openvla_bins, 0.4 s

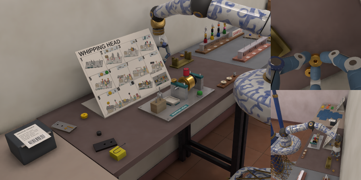R 131 -153 1490, 9 89 44, -95 -6 32, 17, tips 0 -18 146, 14 8 146, -14 7 146. Base. Camera 581, -9 -89 -45

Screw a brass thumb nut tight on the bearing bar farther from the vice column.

169 127 74 130 153 139 4 128 128 128 128 128 128 128 128 128 128 128 128
